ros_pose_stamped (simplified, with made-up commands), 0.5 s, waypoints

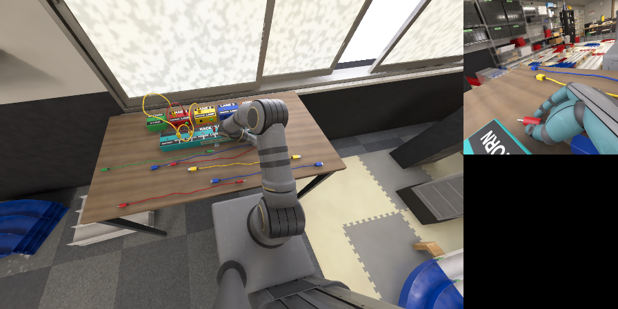R 431 -122 9, 31 -79 -53, -93 -36 0, 6, tips 14 27 105, 14 54 106, 5 36 62. Base. Camera 7 144 625, 52 -11 -85, -21 -98 0
pose: {position: {x: 0.4306, y: -0.1218, z: 0.0092}, orientation: {x: 0.722, y: -0.493, z: 0.400, w: 0.275}}
gripper: {position: 0.0059}
thumb: {thumb_x: 0.0141, thumb_y: 0.0267, thumb_z: 0.1047}
index: {index_x: 0.0135, index_y: 0.0540, index_z: 0.1057}
middle: {middle_x: 0.0047, middle_y: 0.0364, middle_z: 0.0623}
base: {forward: 0.0000, left: 0.0000, turn_left: 0.000}

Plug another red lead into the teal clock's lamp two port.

pose: {position: {x: 0.4315, y: -0.1219, z: 0.0077}, orientation: {x: 0.725, y: -0.489, z: 0.402, w: 0.273}}
gripper: {position: 0.0000}
thumb: {thumb_x: 0.0131, thumb_y: 0.0391, thumb_z: 0.1023}
index: {index_x: 0.0146, index_y: 0.0406, index_z: 0.1035}
middle: {middle_x: 0.0057, middle_y: 0.0364, middle_z: 0.0613}
base: {forward: 0.0001, left: -0.0005, turn_left: 0.000}
